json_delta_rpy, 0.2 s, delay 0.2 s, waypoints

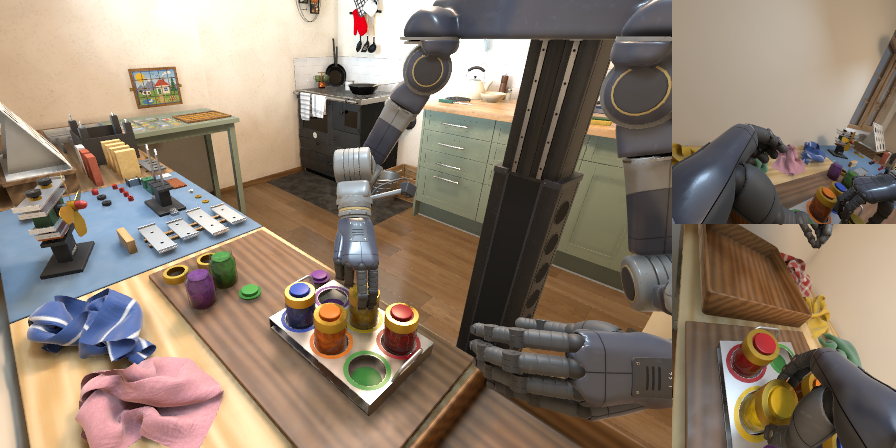R 412 -15 105, 1 2 -100, 56 83 2, 50, tips 14 14 124, 24 79 125, 6 78 125, -10 43 56, -22 42 51. L 435 252 237, 6 -92 -38, -95 6 -31, 76, tips 15 -1 124, 21 -92 125, 4 -93 125, -12 -92 121, -27 -94 107. Base. Camera 757 375 524, -52 -72 -47, -81 59 0

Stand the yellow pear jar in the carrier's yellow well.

{"right": {"rotation": {"roll": -0.3, "pitch": 0.7, "yaw": -0.3}, "grip": 0.58, "thumb": {"thumb_x": 0.3, "thumb_y": -3.5, "thumb_z": 0.2}, "index": {"index_x": -0.2, "index_y": 3.7, "index_z": 0.2}, "middle": {"middle_x": -0.1, "middle_y": 3.5, "middle_z": 0.1}, "ring": {"ring_x": -0.1, "ring_y": 0.3, "ring_z": -0.2}, "little": {"little_x": 0.4, "little_y": 0.0, "little_z": 0.0}}, "left": {"position": {"x": -0.3, "y": 0.7, "z": -0.5}, "rotation": {"roll": 0.4, "pitch": 0.5, "yaw": -0.5}, "thumb": {"thumb_x": 0.2, "thumb_y": -0.5, "thumb_z": -0.2}, "index": {"index_x": 0.0, "index_y": -0.3, "index_z": 0.7}, "middle": {"middle_x": 0.0, "middle_y": -0.1, "middle_z": 0.0}, "ring": {"ring_x": 0.0, "ring_y": -0.1, "ring_z": 0.0}, "little": {"little_x": 0.1, "little_y": -0.2, "little_z": 0.3}}, "base": {"forward": 0.3, "left": 0.3, "turn_left": 0.0}}
